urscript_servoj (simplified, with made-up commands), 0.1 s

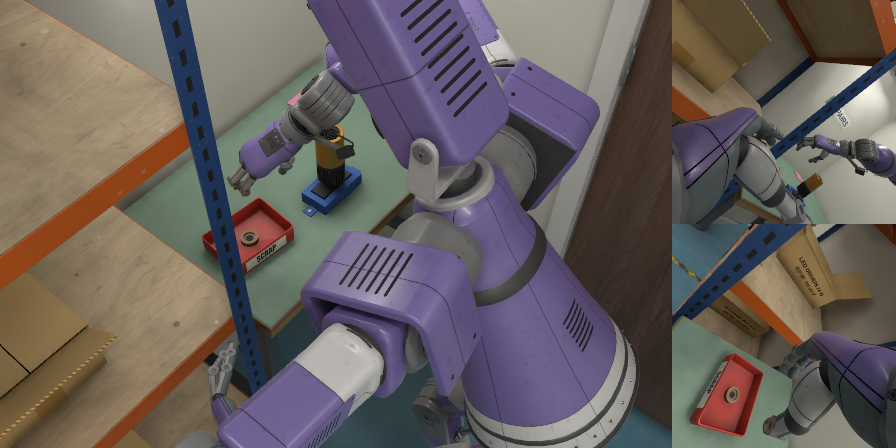R joints 131 48 -112 133 51 -55 32, 455 -81 204, 35 -23 -91, 50 87 -3, 62, tips 15 8 124, 23 85 126, 6 85 125, -10 40 66. L joints 8 113 -66 128 50 76 77, 230 243 230, 4 -100 -3, -100 -4 -8, 96, tips 15 12 123, 21 -106 124, 4 -106 125, -13 -107 122. Torso joints 443. Base. Camera -139 626 1170, 34 -54 -77, -86 -50 -3
right: servoj([2.2887, 0.8332, -1.9603, 2.3216, 0.8873, -0.9527, 0.5582])
right: rq_move(91)
right: set_thumb([0.015, 0.008, 0.124])
right: set_index([0.023, 0.085, 0.126])
right: set_middle([0.006, 0.085, 0.125])
right: set_ring([-0.010, 0.040, 0.066])
left: servoj([0.1337, 1.9698, -1.1468, 2.2376, 0.8731, 1.3326, 1.3377])
left: rq_move(0)
left: set_thumb([0.015, 0.012, 0.123])
left: set_index([0.021, -0.106, 0.124])
left: set_middle([0.004, -0.106, 0.125])
left: set_ring([-0.013, -0.107, 0.122])
set_torso([0.443])
set_base([0.000, 0.000, 0.0000])

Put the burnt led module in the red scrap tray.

halt
